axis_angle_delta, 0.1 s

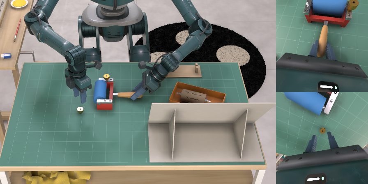R 599 -175 84, 0 0 -100, 84 55 0, 37. L 540 44 19, 6 -69 -72, -98 11 -18, 25. Base. Camera 1904 -114 1344, -72 9 -69, 11 99 2

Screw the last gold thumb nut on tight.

right position: 0.5 -0.1 -1.9; rotation: -0.05 -0.02 1.00 9.5
left position: 0.0 0.0 0.0; rotation: -0.65 -0.37 0.66 0.2; gripper: 0.0
base: 0.0 0.0 0.0
